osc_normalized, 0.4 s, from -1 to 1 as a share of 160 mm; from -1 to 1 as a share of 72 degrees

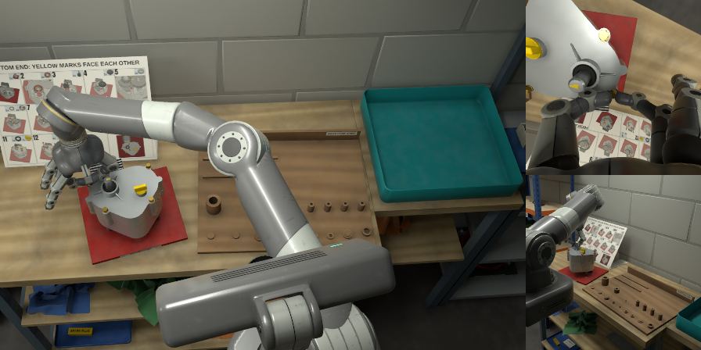R 625 435 168, 0 0 -100, -17 99 0, 4, tips 0 -15 157, 30 103 173, 0 13 160, -30 103 173. Base. Camera -229 240 1441, 52 -15 -84, -21 -98 4

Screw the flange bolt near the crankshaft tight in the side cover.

[0.001, -0.002, 0.001, 0.001, -0.003, 0.515, 0.85, 0.000, -0.021, 0.002, 0.000, 0.000, 0.000, 0.000, 0.029, 0.005, 0.000, 0.006, -0.003, 0.000, 0.000, 0.000]
